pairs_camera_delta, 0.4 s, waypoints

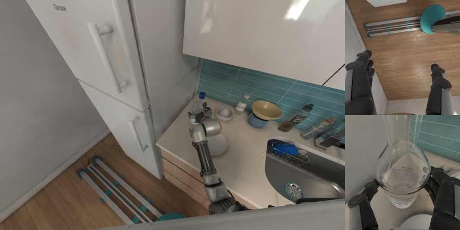R 171 -16 778, -6 -33 94, 99 -12 2, 100, tips 0 -60 145, 23 58 147, 0 58 147, -23 58 147. L -535 154 224, 0 69 73, 71 51 -48, 126, tips 0 76 145, 23 -74 147, 0 -74 147, -23 -74 147. Base. Camera 675, 0 -69 -73

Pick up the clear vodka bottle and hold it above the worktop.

R: position x=+1 y=+3 z=+3 rotation rx=+8.8 ry=-2.0 rz=+1.8 grip=+1 thumb thumb_x=+0 thumb_y=+0 thumb_z=+0 index index_x=+0 index_y=+0 index_z=+0 middle middle_x=+0 middle_y=+0 middle_z=+0 ring ring_x=+0 ring_y=+0 ring_z=+0 | L: position x=+0 y=+0 z=+0 | base forward=+0 left=+0 turn_left=+0.0
